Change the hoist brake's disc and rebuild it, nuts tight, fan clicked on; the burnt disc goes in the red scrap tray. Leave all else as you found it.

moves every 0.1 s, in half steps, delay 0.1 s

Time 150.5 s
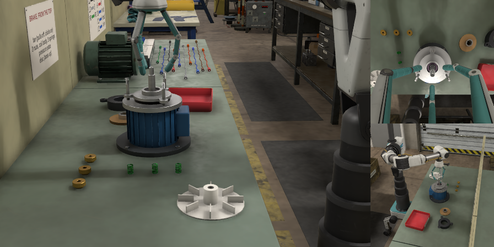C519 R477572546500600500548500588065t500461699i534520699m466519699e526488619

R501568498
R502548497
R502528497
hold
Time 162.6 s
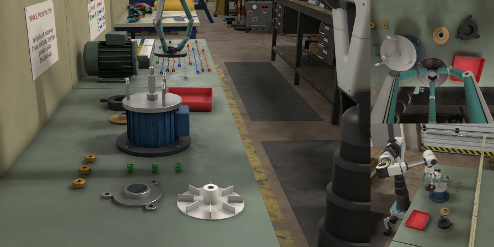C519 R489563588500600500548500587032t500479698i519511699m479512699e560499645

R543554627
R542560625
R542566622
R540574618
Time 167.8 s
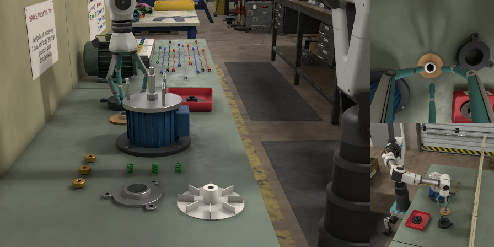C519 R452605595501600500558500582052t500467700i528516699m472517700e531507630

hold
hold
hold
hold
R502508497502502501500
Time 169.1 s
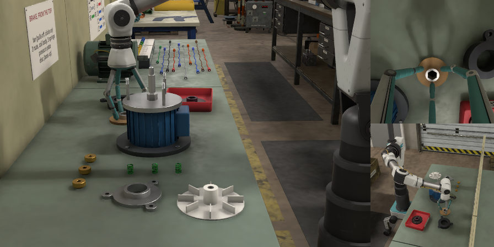C519 R451614595500600500559500581052t500467700i528516699m472517700e529511628

hold
Rt500504500i498498500m503498500
R501498498t500506500i496497500m505497500
Rt500506500m505497500
Rt500506500i496498500m505497500
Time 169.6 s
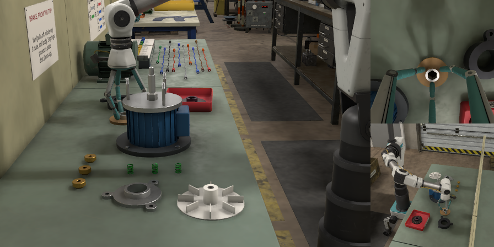C519 R451614595500600500559500581042t500473700i524514699m476514700e529511628

Rt500506500i496498500m505497500
Rt500506500i496498500m505497500
Rt500501499i496498500m501499499
Rt500505498i495497499m506496498
Rt500513496i486492495m516490494
Rt500517495i482489493m521488493
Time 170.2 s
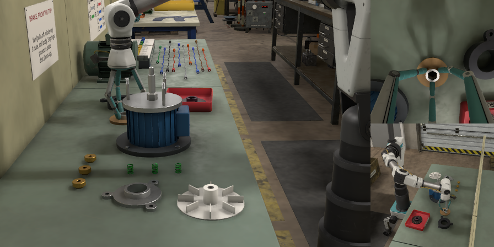C519 R451615595500600500559500581034t500478699i521512700m479512700e529511628

R502494497
R502482497m520488493
R502464497i482490494
R505434493500498500500m519487493
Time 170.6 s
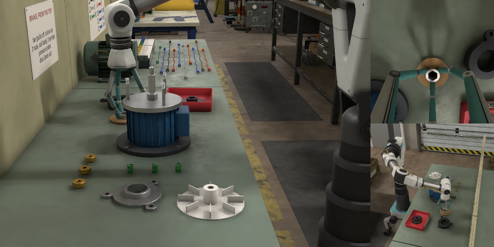C519 R451614595500600500559500581032t500479699i520512699m480513699e529510628

R508404489500496500500
R514378476500494500500i481489493m521486492e516452509
R522366462500494500500t500518495i478488492m524485491e515444503
R529362447500494500500t500520494i476486491m526484490
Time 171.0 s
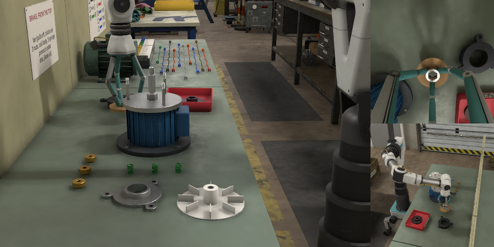C519 R452599593500600500557500582032t500479699i520512699m480512699e532504630

R536366435500494500500t500521493i474486490m527483489
R542376422501492498500i474485490
R549384409501492498500
R555396400501492498500
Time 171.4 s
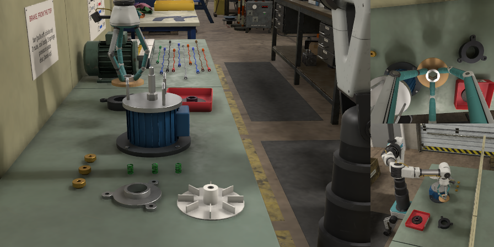C519 R458579582499600500554500584032t500480699i520512699m480512699e533495629

R558406392500494500500
R563420385500494500500e488456475
R564430381500494500500
R562448383501492498500
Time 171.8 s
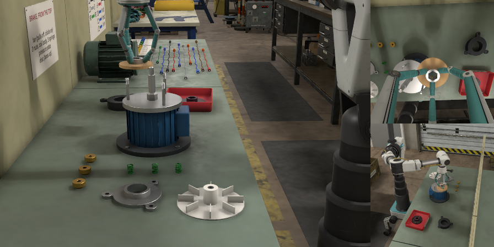C519 R467564565499600500551500586032t500480699i520512699m480512699e532488625

R559468390500492497500
R548492414
R534514438498496499500
R520530465
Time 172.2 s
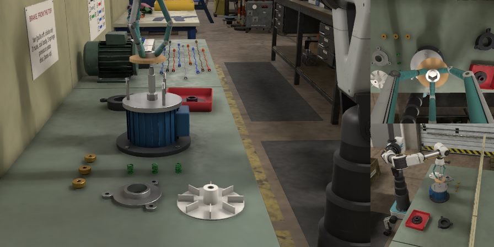C519 R475560549500600501548500588032t500480699i520512699m480512699e528485620

R510534482
R506526492
R504514498
hold
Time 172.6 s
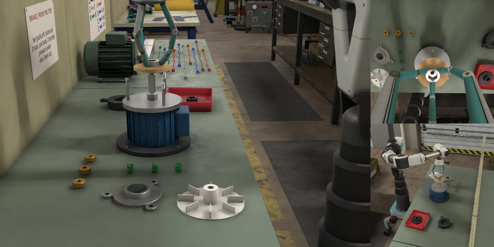C519 R477565546500600500547500588032t500480699i520512699m480512699e526486620

Rt500519494i474485489m528483489
hold
hold
R501502496500502500500
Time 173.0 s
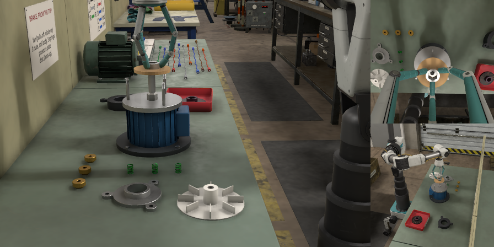C519 R477565546500600500547500588032t500480699i520512699m480512699e526487620

R499506494500504500500e500498500
R496510495
R498512496502504501500
R500512497
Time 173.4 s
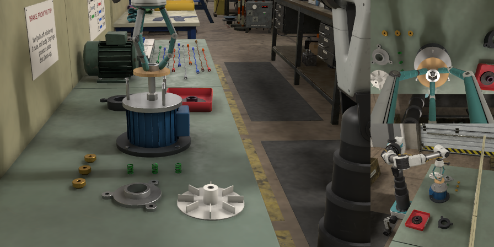C519 R476567546500600500549500587032t500480699i520512699m480512699e526486619

R502514497
R504514498
R504514498
R503514500
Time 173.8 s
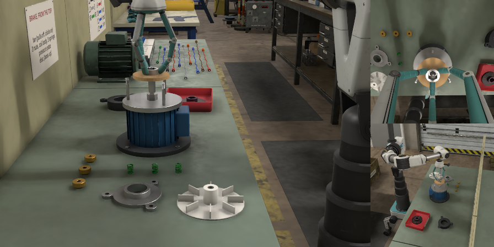C519 R476570546500600500549500587032t500480699i520512699m480512699e525487619

R501514498
R501514498
R502514497
R502514497i473486489
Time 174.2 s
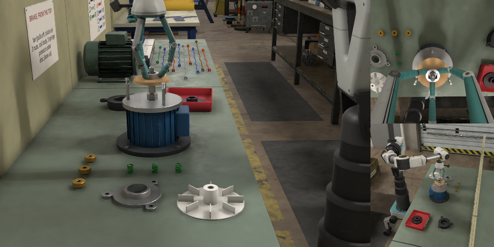C519 R476573546500600500549500587032t500480699i520512699m480512699e525488619

R502514497
R501514498
R503514500
R503514500
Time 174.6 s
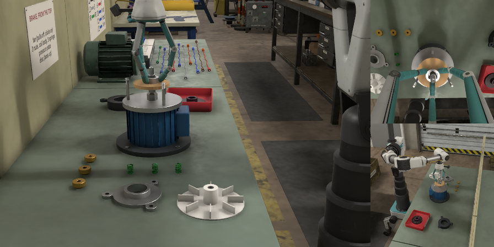C519 R476575546500600500549500587032t500480699i519512699m480512699e524489619

R504514498
R502514497
R502514497
R501514498
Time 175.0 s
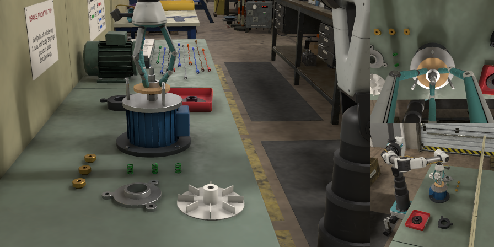C519 R476578546500600500549500587032t500480699i519512699m480512699e524491619

R501514498
R501514498
R502514497
R502514497
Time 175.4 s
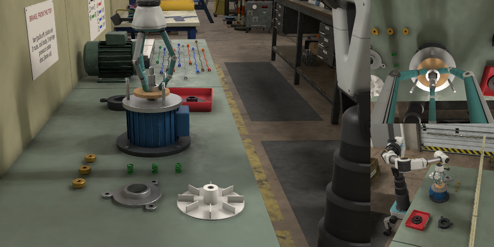C519 R476581546500600500549500587032t500480699i519512699m480512699e524492619

R502514497
R501514498
R501512498
R501508498
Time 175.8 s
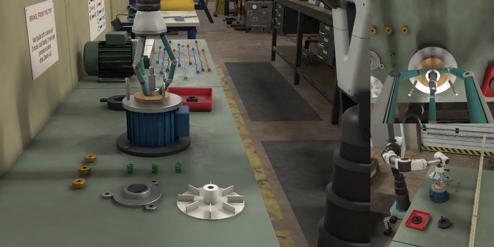C519 R476583546500600500549500587032t500480699i519512699m480512699e523493619

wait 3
Rt500514496i480489492m522488492
Rt500505499i493496498m507496498
Rt500499500i501500500m499500500
Rt500499500i501501500m499500500
Rt500498500i501501500m499501500
R504496498t500498500i502501500m499501500
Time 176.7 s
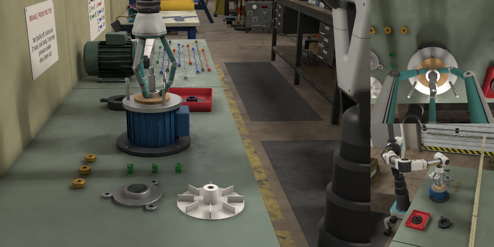C519 R476584546500600500549500587037t500477699i521514699m477514700e523494619

R504478498t500494500i505502500m496502500
R504454498t500488500i510505500m491505500e509480501
R502420497t500486500i511506500m490505500e515466503
R502396497i507504500e518460503
R502392494e516462501
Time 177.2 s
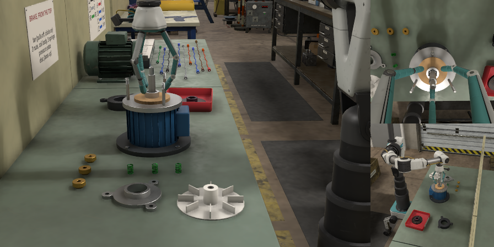C519 R476577546500600500549500587062t500463699i532519699m468519700e525489619

R504406488i501500500e509466494
R501432464e492472477
R500458434e472476456
R498486398e452482432
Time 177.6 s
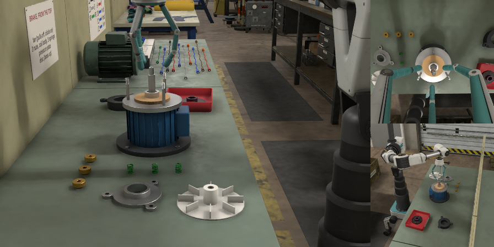C519 R476563543499600500549500587065t500461699i534520699m466519700e524483616

R496506373e438488410
R496524358e433494397
R497534354
R497542354
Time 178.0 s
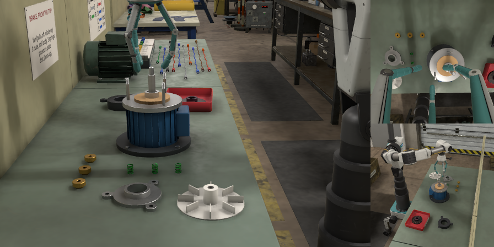C519 R475564524500600501549499587065t500461699i534520699m466519700e514481599

R498550357
R496558358
R499566362
R498572367e458540383
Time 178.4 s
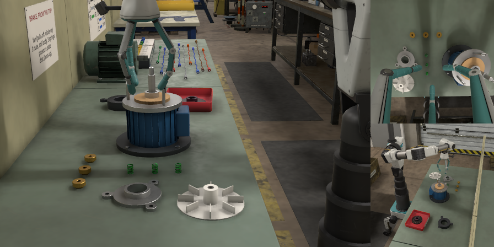C519 R474572501500600501549499587065t500461699i534520699m466519700e504485580

R497580371e464544380
R499590380
R499600390
R498606408
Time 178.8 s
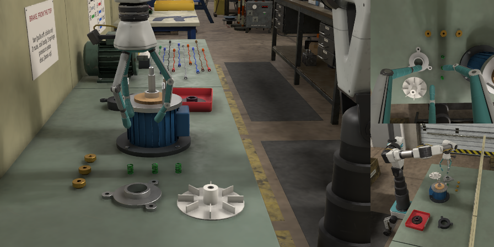C519 R474586481500600501549499587065t500461699i534520699m466519700e499493560

R499610428
R500598454
R503578475
R501548491
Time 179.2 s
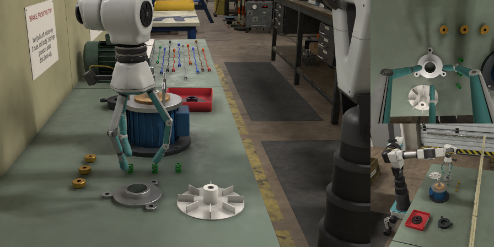C519 R473603470500600501549499587065t500461699i534520699m466519700e497503550

R502524497
hold
hold
hold
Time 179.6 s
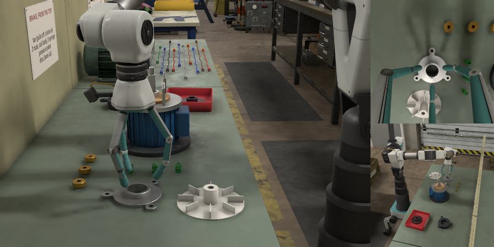C519 R473607469500600500549500587065t500461699i534520699m466519700e497505550

hold
R501516498500498500500
R501532498
R501542498
R501538498
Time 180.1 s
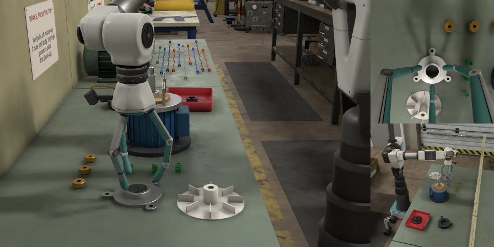C519 R473610469500600500549500587065t500461699i534520699m466519700e497508549

R501526498
hold
hold
hold
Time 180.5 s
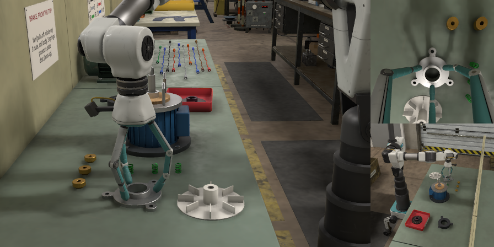C519 R473615469500600500548500587065t500461699i534520699m466519700e497510549

hold
Rt500502500i498499500m503499500
Rt500504500i496498500m505497500
Rt500504500
Rt500504500i496498500m505497500
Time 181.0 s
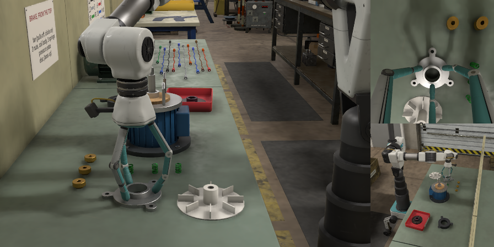C519 R473615469500600500548500587057t500465699i531518699m470517700e497510549

Rt500504500i496498500m505497500
Rt500504500i496497500m505497500
Rt500504500i496497500m500500499
Rt500505499i493496499m508495498
Rt500515496i480489494m522487493
Rt500525492i469482488m534480487
R501496498t500527491i466480486m537479485
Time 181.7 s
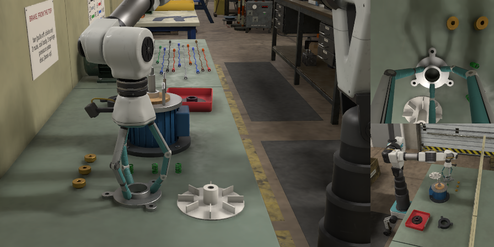C519 R473615469500600500548500587048t500470698i526516699m474515699e497510549

R501484498t500526492
R502466501m536480486
R503436507
R503406517e505444531
R505378535e508426547
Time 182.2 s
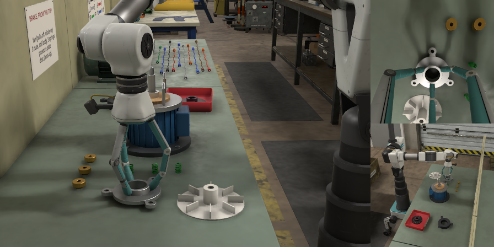C519 R473610470500600500549500587048t500470698i526516699m474515699e497505551

R507368553e515418566
R508370576
R509378589
R508388601
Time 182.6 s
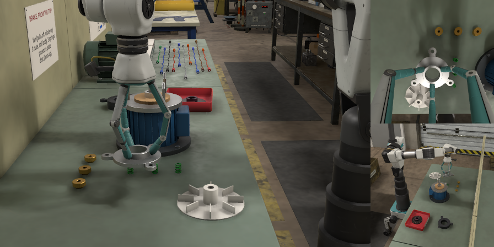C519 R473591479499600500549500587048t500470698i526516699m474515699e499492564

R509396606
R509404613
R511410617
R510416622
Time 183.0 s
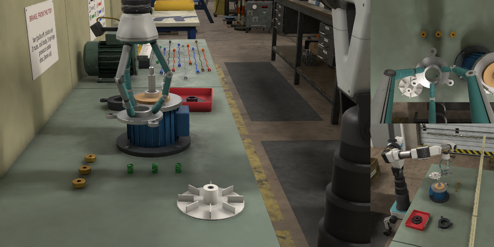C519 R474575497499600500548501587048t500470698i526516699m474515699e505485582

R511422625e554474611
R510428629e560478610
R510434632e564486608
R511444635e567498607
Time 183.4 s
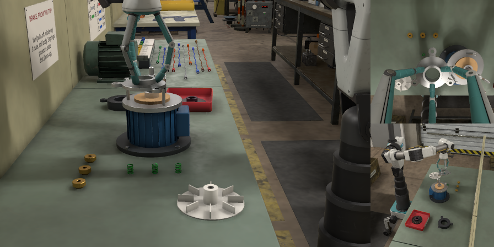C519 R475564517500600500549500587048t500470698i526516699m474515699e514481600

R510454632e568502601
R509472621e564510591
R508490603e553516574
R507516571e535522551
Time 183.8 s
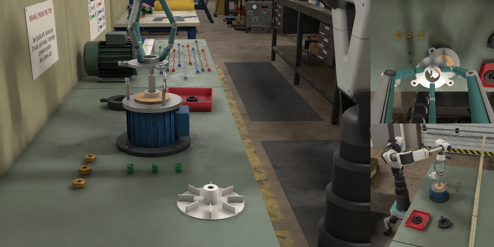C519 R476558538500600500549501587048t500470698i526516699m474515699e525482615

R506536541e517526531
R504544515e505526518
R503540502e499522509
R504524498t500525493i466479486m536481486e500514507
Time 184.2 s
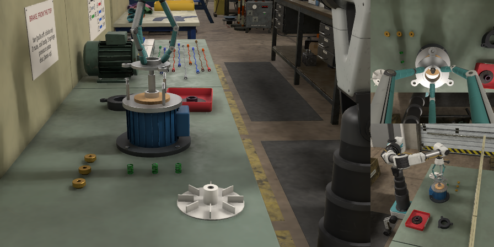C519 R477564546500600500548500587048t500470698i526516699m474515699e526486619

Re499508502
R502498497
hold
hold
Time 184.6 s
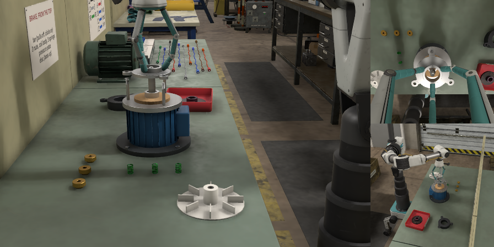C519 R477567546500600500549500587048t500470698i527515699m475516699e526486619

Ri465481486m535479486
R503492500500502500500
R503494500500506500500
R503496500
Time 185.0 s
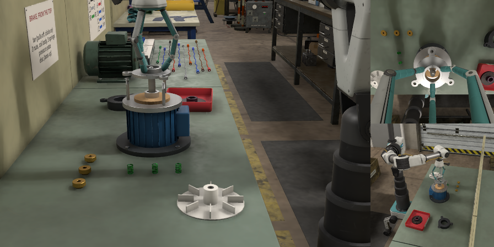C519 R477568546500600500549500587048t500470698i526516699m474516699e526487619

R501500498500506500500
R502504497
R502506497
R504506498
